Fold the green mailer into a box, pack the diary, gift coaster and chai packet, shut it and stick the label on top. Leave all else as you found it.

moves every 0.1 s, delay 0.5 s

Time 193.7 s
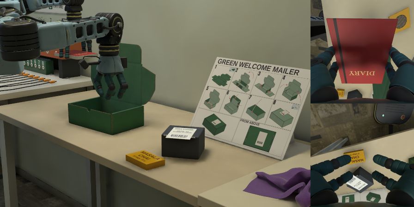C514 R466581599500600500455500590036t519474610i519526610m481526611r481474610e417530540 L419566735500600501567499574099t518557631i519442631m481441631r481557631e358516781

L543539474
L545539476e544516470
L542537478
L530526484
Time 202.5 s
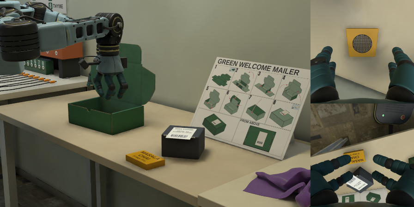C514 R465581599500600500455500589036t519474610i519526610m481526611r481474610e417531539 L440606788500600500405500530112t518567630i519433631m481433631r481567630e368528780

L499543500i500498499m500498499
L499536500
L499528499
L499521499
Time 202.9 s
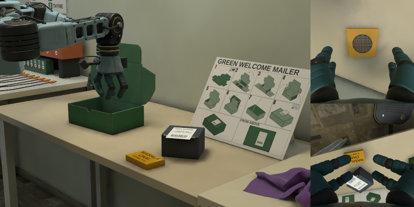C514 R466581599500600500455500590036t519474610i519526610m481526611r481474610e417531540 L441607788500600500405500530112t518568630i519432631m481432630r481568630e368528780

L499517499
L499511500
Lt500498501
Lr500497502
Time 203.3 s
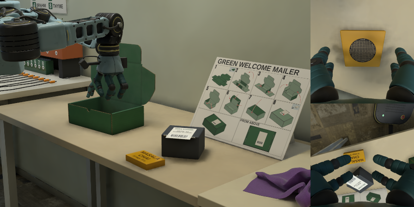C514 R466581599500600500455500589036t519474610i519526610m481526611r481474610e417531540 L441621788499600499404499529112t518572628i519429628m481429628r481572628e372534779

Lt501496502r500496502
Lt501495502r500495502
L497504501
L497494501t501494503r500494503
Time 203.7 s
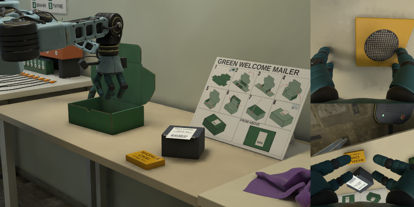C514 R465581598500600500455500590036t519474610i519526610m481526611r481474610e417530540 L441626788498600500405498530112t518574627i519429628m481428628r481574627e375537777

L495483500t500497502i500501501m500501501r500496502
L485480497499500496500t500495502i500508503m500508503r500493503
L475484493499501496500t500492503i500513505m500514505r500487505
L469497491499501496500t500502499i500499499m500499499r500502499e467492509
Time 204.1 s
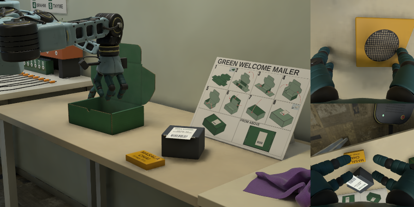C514 R466581598500600500455500590036t519474610i519526610m481526611r481474610e417530540 L441627788497600501405497530112t519574627i519429628m481428628r481574627e375537777

L472507492
L481515495499501499500
L491519497
L497519499i500498499
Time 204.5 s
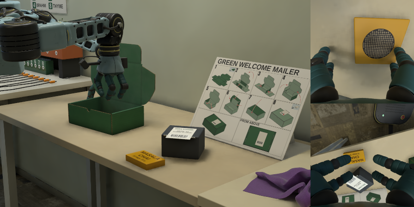C514 R466581599500600500455500589036t519474610i519526610m481526611r481474610e417531540 L439623788499600500405499530112t519570629i519430629m481430629r481569629e371535779

L499517499
hold
L498507499
Lt500498501
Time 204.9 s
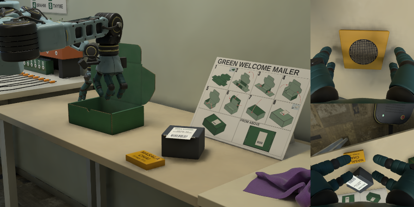C514 R465581599500600500455500590036t519474610i519526610m481526611r481474610e417531540 L430624785503600500405503531112t519571628i519430629m481430628r481570628e361534781

Lt500494502i500505502m500505502r500494503
Lt500490504i500512505m500511505r500488505
Lt500486505i500519506m500519506r500480506
Lt500482506i500525507m500525507r500474507
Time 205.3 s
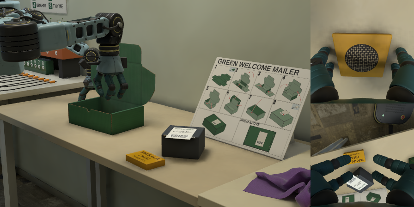C514 R466581599500600500455500590036t519474610i519526610m481526611r481474610e417531540 L430628785502600500405502531112t519573627i519429628m481429628r481573627e363535781

Lt500480506i500527506m500527506r500471507
Lt500475505i500531504m500530504r500467506
Lt500478503i500527502m500526502r500470504
Lt500481502i500524501m500523501r500472503
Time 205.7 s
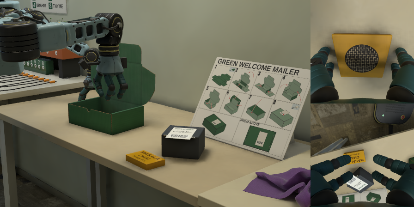C514 R465581599500600500455500590036t519474610i519526610m481526611r481474610e417531540 L430629785501600500405501532112t519572627i519430628m481430628r481572628e363535781

hold
hold
hold
hold
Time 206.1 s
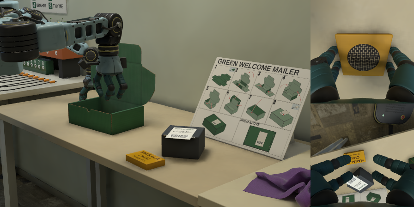C514 R465581598500600500455500589036t519474610i519526610m481526611r481474610e417531540 L430627785502600500405502531098t518560632i519446633m481446634r481559632e363535781

L499507502
L498489501
L497469499499502499500
L490453490499511499500
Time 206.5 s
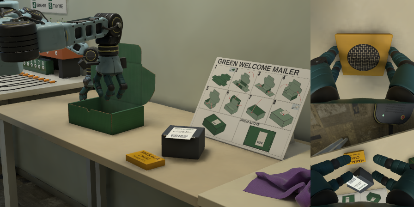C514 R465581598500600500455500589036t519474610i519526610m481526611r481474610e417531540 L430627785502600500405502531095t518558631i519446633m481447633r481559632e363535781

L478450478500521499500
L467459465500529500500
L461470458500532500500
L460478455499533501500
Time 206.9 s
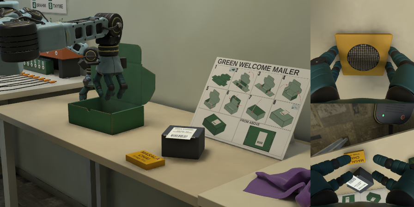C514 R465581598500600500455500590036t519474610i519526610m481526611r481474610e417531540 L429627785501600500405501531095t519557631i519446633m481447633r481558632e362535781

L460481454499534501500
L464483451499534501500
L470483447499534501500
L484485443499534501500
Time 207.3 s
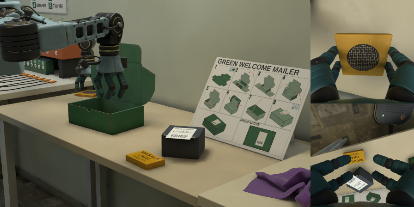C514 R465581599500600500455500589036t519474610i519526610m481526611r481474610e417531539 L424612779503600499413503549095t519557631i519446633m481446633r481557632e350530783

L499487441500534501500e528494505
L517492443500534501500e553491507
L531495446500534501500e569489503
L540499451499534500500e575490497
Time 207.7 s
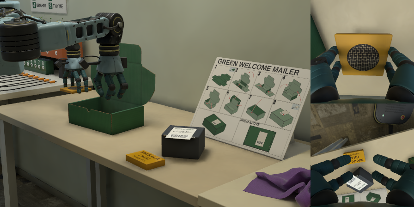C514 R466581599500600500455500590036t519474610i519526610m481526611r481474610e417531540 L411605764503600498438503579095t519557631i519446633m481446633r481557632e337530781

L544500454499534500500
L545500455499534500500
L546499455499534499500
L547499455499534499500
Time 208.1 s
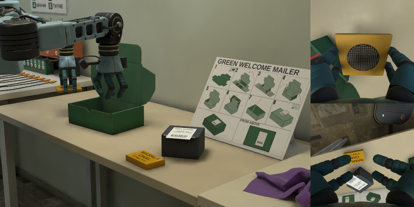C514 R465581599500600500455500590036t519474610i519526610m481526611r481474610e417530540 L409601745501600498474502597095t519557631i519446633m481446633r481557632e343529782

L547500456499534499500e560499467
Re501500500 L547500456500534499500
L544500459500532499500
L531499470500522499500
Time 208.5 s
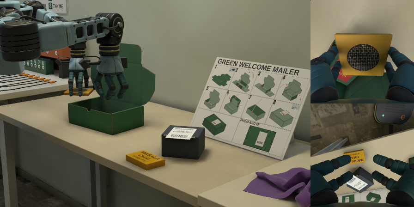C514 R466581599500600500455500589036t519474610i519526610m481526611r481474610e417530540 L423601729499600498514502599095t519557631i519446633m481446633r481557632e369526780

L515500485499512498500
L504499496499504498500
hold
hold
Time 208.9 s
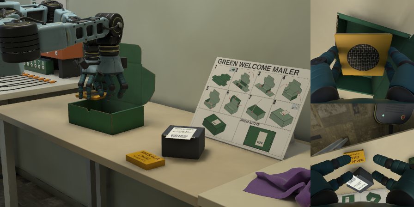C514 R466581599500600500455500590036t519474610i519526610m481526611r481474610e417531540 L439601713497600498551503586095t519557631i519446633m481446633r481557632e391526769

L503511504501500498500
L507524508502500497500
L507535508
L504538505
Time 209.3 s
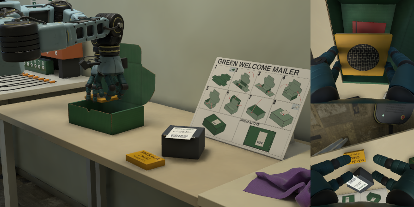C514 R466581599500600500455500589036t519474610i519526610m481526611r481474610e417531540 L448601706498600498567503574095t519557631i519446633m481446633r481557632e399526762

L500535502
L498530501
L498523501501500499500
L498518501
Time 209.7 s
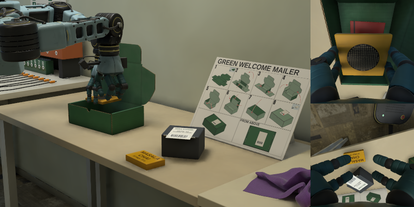C514 R466581599500600500455500590036t519474610i519526610m481526611r481474610e417531539 L449606707500600499568501574095t519557631i519446633m481446633r481557632e400529761

L499514500
L499511500
L499507500
hold
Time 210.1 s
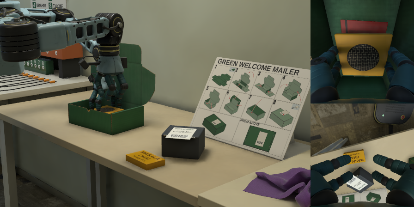C514 R466581599500600500455500589036t519474610i519526610m481526611r481474610e417531539 L450617708500600499568500574095t519557631i519446633m481446633r481557632e401534760

hold
R506506501500511500500 L499502501t500488502i500518501m500518501r500481502
R513513501500522500500 Lt500496501i500506501m500506501r500494501
R518519501500530500500 Lt500501500i500499500m500499500r500501500
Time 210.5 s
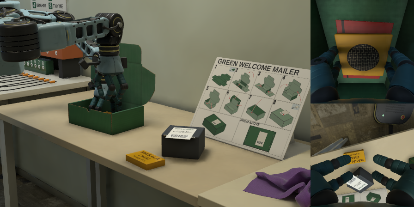C514 R466581599500600500455500590036t519474610i519526610m481526611r481474610e417531539 L450622708501600500568499574095t519557631i519446633m481446633r481557632e401537759

R519520501500533500500 L499498500t500503500i500497501m500497501r500503500
R519520500500533499500 L498483500t500505500i500496501m500496501r500505500
R519519500500533499500 L498465500e498480505
R518519500500533499500 L498452500t500504500i500498500m500498500r500502500
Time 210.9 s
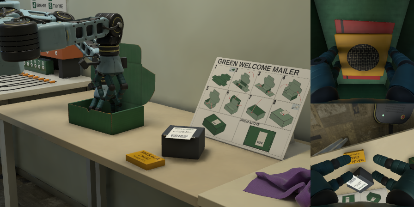C514 R466581599500600500458500591036t519474610i519526610m481526611r481474610e417530540 L450623708501600500568500574095t519557631i519446633m481446633r481557632e401537759

R519519501500533499500 L498448499i500497499m500497499r500501500
R519520501500534499500 L495448496500500501500i500496498m500496498
R519519501500533499500 L492451493i500496498m500496498r500501499
R519519501500533499500 L493466494m500497498r500501499
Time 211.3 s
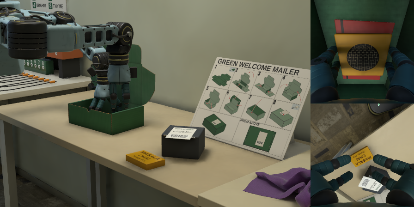C514 R473588599499600500493500600036t519474610i519526610m481526611r481474610e422530542 L450622708501600500568500574102t519560631i519442633m481442633r481561632e401537759

R519519501500533499500 L495482497i500498499m500498499
R519519501500533499500
R518518501500531499500e516499511 Lr500501500
R512512501500522499500 Lm500499500
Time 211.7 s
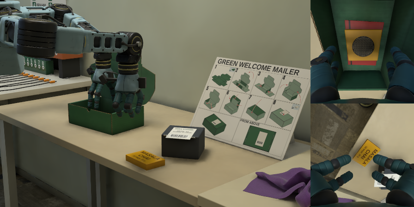C514 R480595599500600500532500595036t519474610i519526610m481526611r481474610e427529544 L449605707501600500568499574109t518564631i519439633m481439633r481563632e399528762

R505506500
hold
hold
hold
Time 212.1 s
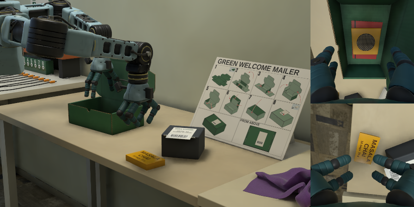C514 R487602599499600500567501575036t519474610i519526610m481526611r481474610e433530548 L448597706501600500568499574112t518564631i519436631m481436631r481564631e399525762

R499499501500500500500
hold
Rt500497503i500503503m500503502r500497503
R499499500t500482511i500519512m500519511r500481512
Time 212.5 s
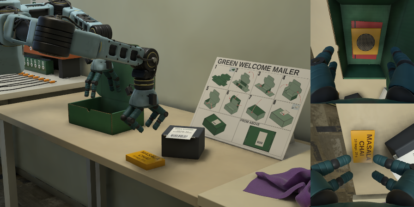C514 R490606599500600500580500560036t519474610i519526610m481526611r481474610e435529550 L448597706500600500568500574112t518564631i519436631m481435631r481565631e399524762

Rt500462514i500545514m500545513r500455514
Rt500446505i500556505m500556505r500444505
Rt500451493i500550494m500549494r500450494
Rt500469490i500530490r500470490
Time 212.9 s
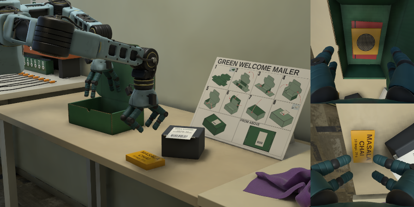C514 R490606599500600500580500560036t519474610i519526610m481526611r481474610e435529550 L448597706500600500568500574112t519564631i519436631m481435631r481565631e399524762

Ri500517490m500517490r500483490
Rt500492494
Rt500497497
R499508501t500511507i500487509m500487509r500513509
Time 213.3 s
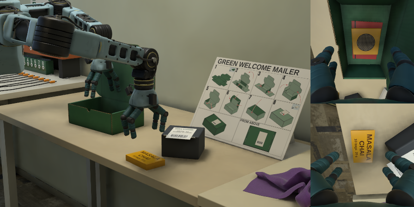C514 R490606599500600500580500560112t519429624i519570624m481571624r481430625e435529550 L448597706500600500568500574112t519564631i519436631m481435631r481565631e399524762

R499524501i500487509m500487509r500513509
R499537501t500513508i500487508m500488508r500513508
R499542501t500511507i500490506m500490506r500510506
R498539500t500510506i500490506m500490506r500510506
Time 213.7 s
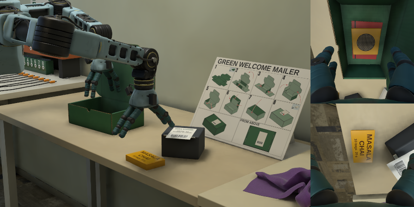C514 R490606599500600500580500560112t518408615i519593614m481592615r481407614e435529550 L448597706500600500568500574112t518564631i519436631m481435631r481565631e399524762

R499543500t500513508i500488508m500488508r500513508
R505504500500500501500t500498498i500493504m500492504r500498498 B500500500
R507500501498500504500t500493495i500489506m500489506r500495496
Ri500487507m500486508
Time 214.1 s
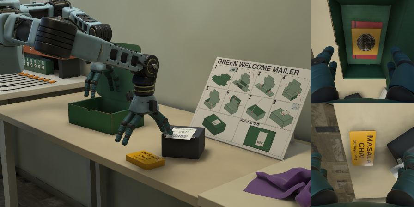C514 R490612599500600500580500560112t518418621i519584621m481584620r481417621e437530551 L448597706500600500568500574112t519564631i519436631m481435631r481565631e399524762

Ri500490506m500489506
Ri500492505m500491505
R497504499496500505500i500492505m500491505
R498503499i500491505
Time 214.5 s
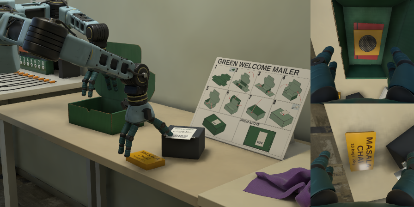C514 R489616599512599508580486559112t518429629i519588617m481589617r481428628e433532548 L446596705501600500568499574112t518564631i519436631m481435631r481565631e399525762

R498502499m500490505
Ri500490505m500490506
R498501499m500489506
Ri500490505
